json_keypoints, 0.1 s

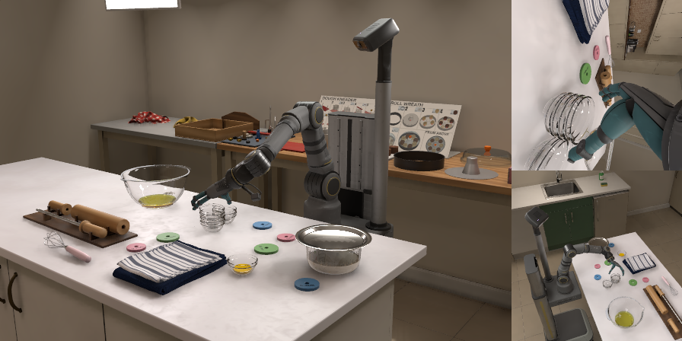R 474 -135 88, -32 -61 -73, 89 -46 0, 81, tips 14 -18 100, 18 96 100, 3 94 102. Base. Camera 1689 1072 614, -74 -63 -24, -64 77 -2
{"arm": {"points": [512.0, -62.1, 175.9, 429.5, -111.5, 88.2, 518.6, -158.2, 88.5], "thumb": [13.5, -18.2, 99.5], "index": [18.4, 96.1, 100.0], "middle": [3.0, 93.8, 102.4]}, "base": [0.0, 0.0, 0.000]}

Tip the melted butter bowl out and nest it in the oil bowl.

{"arm": {"points": [523.8, -20.2, 185.1, 449.5, -80.5, 96.9, 544.7, -112.9, 96.2], "thumb": [13.1, -16.6, 100.0], "index": [18.1, 95.3, 100.4], "middle": [3.3, 94.8, 101.9]}, "base": [0.0, -0.1, 0.000]}
